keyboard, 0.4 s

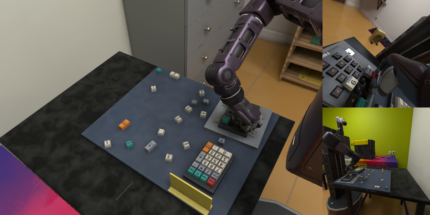R 220 611 483, 0 100 0, 84 0 -54, 8, tips 14 23 90, 15 51 92, 6 36 58, -8 35 52, -18 34 47. Base. Camera 665, -5 72 69, 100 6 0

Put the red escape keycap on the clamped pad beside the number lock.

> a1 r7 z10 thumb 1 -4 0 index -1 10 -1 middle 0 0 2 ring 0 1 2 little 0 0 1
